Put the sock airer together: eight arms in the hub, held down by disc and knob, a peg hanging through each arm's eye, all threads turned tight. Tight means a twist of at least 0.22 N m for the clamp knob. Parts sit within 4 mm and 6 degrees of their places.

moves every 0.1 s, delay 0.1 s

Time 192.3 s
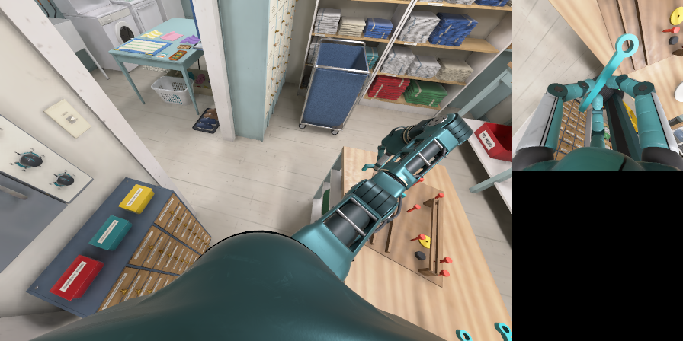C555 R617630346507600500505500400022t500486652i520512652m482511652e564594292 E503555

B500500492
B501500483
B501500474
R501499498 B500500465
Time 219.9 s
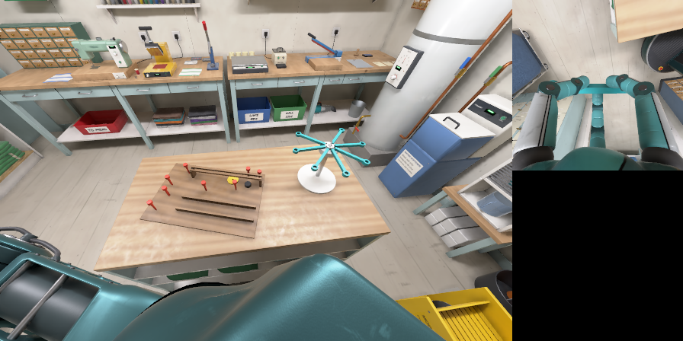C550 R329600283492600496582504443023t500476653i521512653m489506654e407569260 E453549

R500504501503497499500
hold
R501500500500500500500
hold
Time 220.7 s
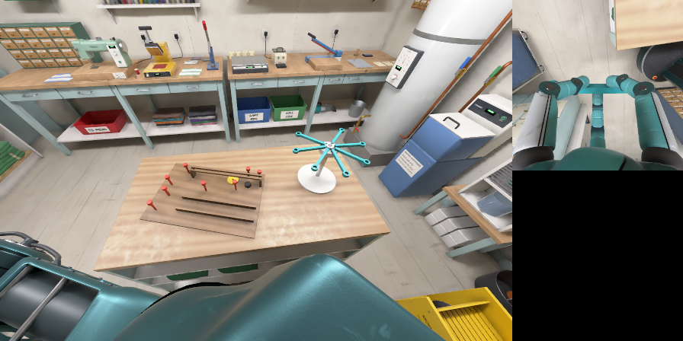C550 R329601283493600500585506447023t500476653i521512653m489506654e407571259 E453549

B500500510
B500500527
R500500498 B500500545
R499500496 B500500557
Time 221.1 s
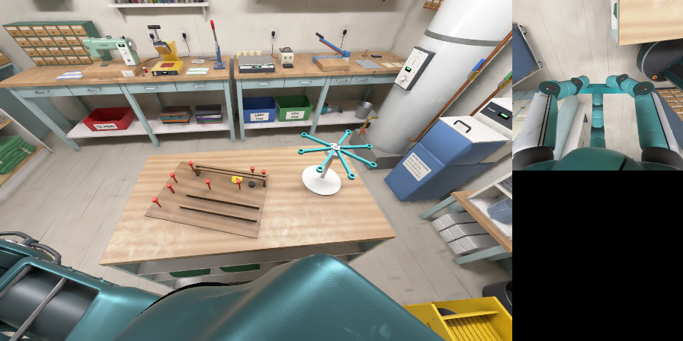C550 R329601283493600500585506447023t500476653i521512653m489506654e407571260 E453549

B500500561
B500500558
B500500547
B500500531
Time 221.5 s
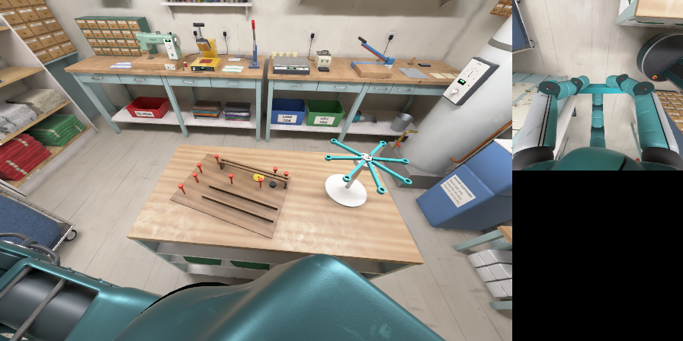C550 R329601283493600500585506447023t500476653i521512653m489506654e407571259 E453549

R501500502 B499500512
R501500503 B492500494
B480500477
R503498501 B466501463
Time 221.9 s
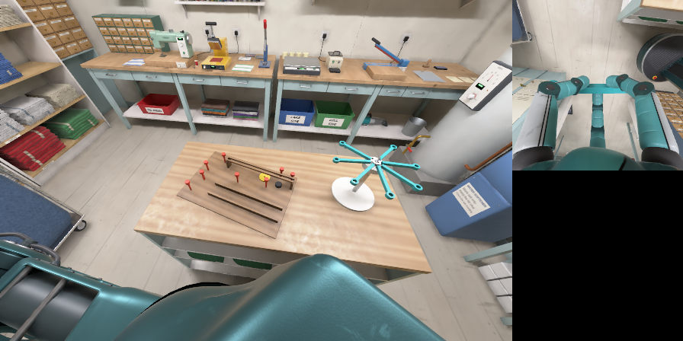C550 R330602283494600500585505447023t500476653i521512653m489506654e408571258 E453549

B455502452
R505496498 B445503443
R503498499 B440503438
B437504436
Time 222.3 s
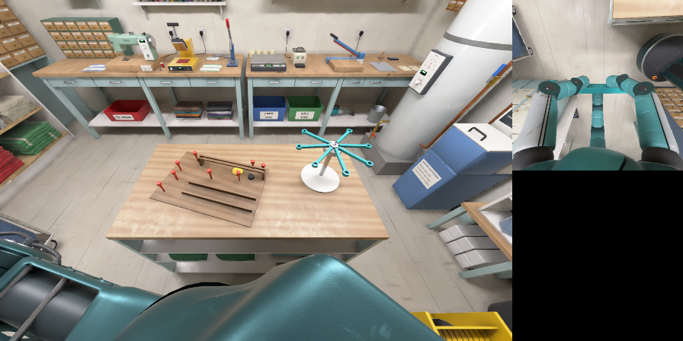C550 R329601283493600500585506447023t500476653i521512653m489506654e403571259 E453549

R499500500 B438504436
B442503440
B448503448
B458502457
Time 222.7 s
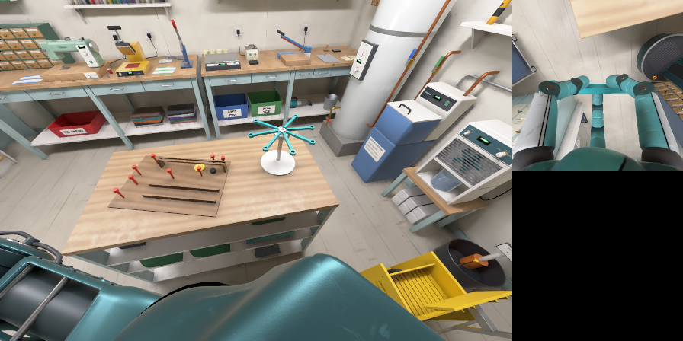C550 R329601284493600500585506447023t500476653i521512653m489506654e404571259 E453549

R498502500 B470501470
R496503500 B484501485
R495503500 B495500494
B502500493
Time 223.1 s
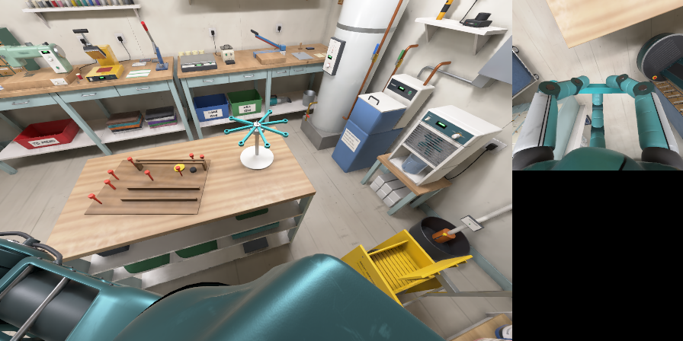C550 R329601283493600500585506447023t500476653i521512653m489506654e406571259 E453549

B505500485
R501500501 B507500475
B508500466
R502499502 B510500458
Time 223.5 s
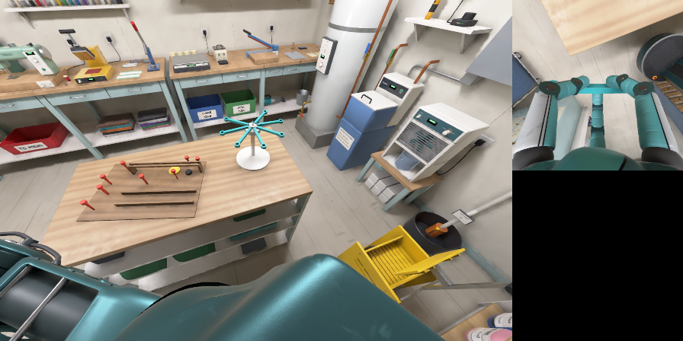C550 R329601283493600500585506447023t500476653i521512653m489506654e407571258 E453549

B512500451
B514500445
B515500439
R500500501 B517499432
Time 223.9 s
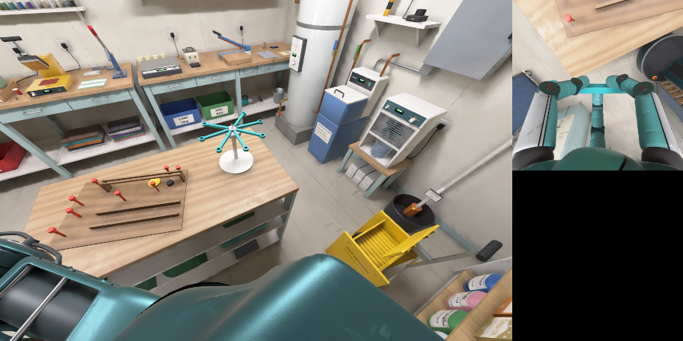C550 R330601283493600500585506447023t500476653i521512653m489506654e407571259 E453549

R501500501 B518499427
R501500502 B519499424
B520499420
B520499416
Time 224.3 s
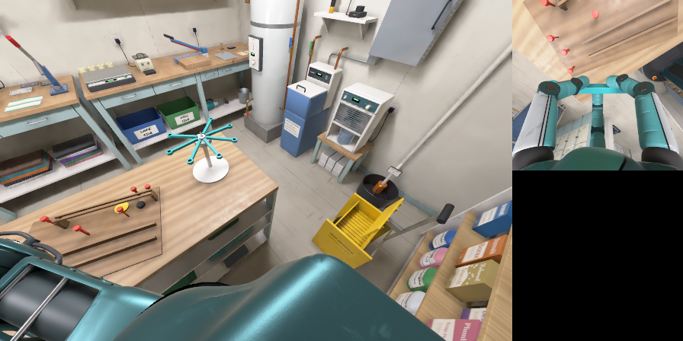C550 R330601284493600500585506447023t500476653i521512653m489506654e407571259 E453549

B521498414
B521498413
R501499501 B522498413
B521498415
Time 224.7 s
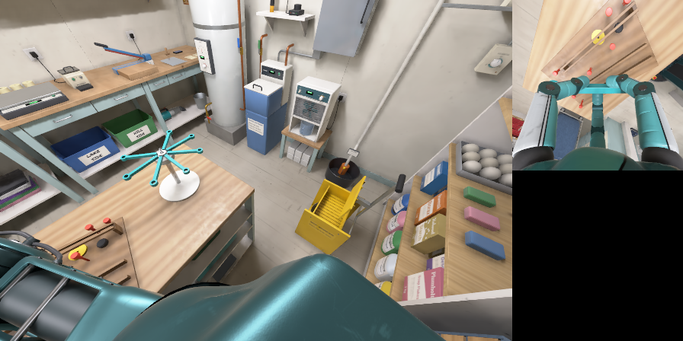C550 R330601284493600500585506447023t500476653i521512653m489506654e407571259 E453549

B521498417
B520498419
B519498423
B518498427
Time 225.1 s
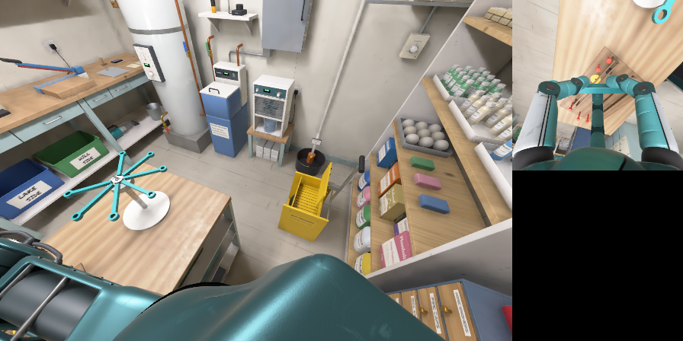C550 R330601284493600500585506447023t500476653i521512653m489506654e407571259 E453549

R501499499 B517499433
B516499439
B514499444
R500500499 B512499450
